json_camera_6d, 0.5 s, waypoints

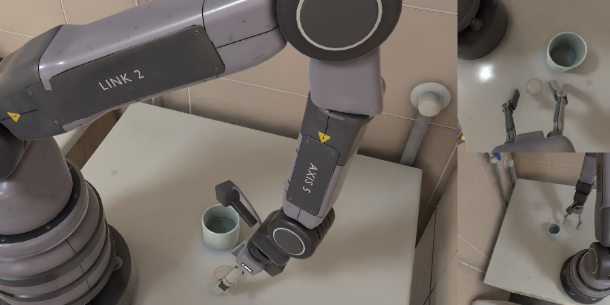R 0 169 706, -41 45 80, 49 -63 61, 56. Camera 669, 0 -69 -72
{"arm": {"position": [0.000, 0.169, 0.706], "rotation": [-0.768, -0.640, -0.035, 0.493, -0.625, 0.605], "gripper": 0.056}}

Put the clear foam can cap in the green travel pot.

{"arm": {"position": [0.001, 0.176, 0.713], "rotation": [-0.768, -0.639, -0.035, 0.493, -0.625, 0.605], "gripper": 0.029}}
